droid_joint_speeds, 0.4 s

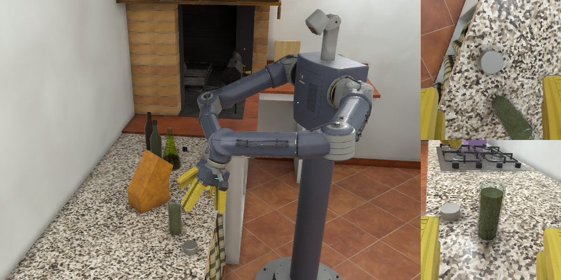R joints 72 8 -102 88 -2 -49 -69, 706 201 113, 75 63 -21, 64 -77 0, 100. L joints 92 48 -97 84 -128 85 108, 733 386 150, 32 7 -94, 94 4 33, 100. Camera 1109 1441 932, -32 -85 -42, -93 36 0

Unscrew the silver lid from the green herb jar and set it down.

[0.01, 0.02, 0.00, 0.05, 0.02, -0.03, -0.01, 0.09, 0.01, 0.01, 0.00, 0.04, -0.03, 0.00, 0.04, 0.09]
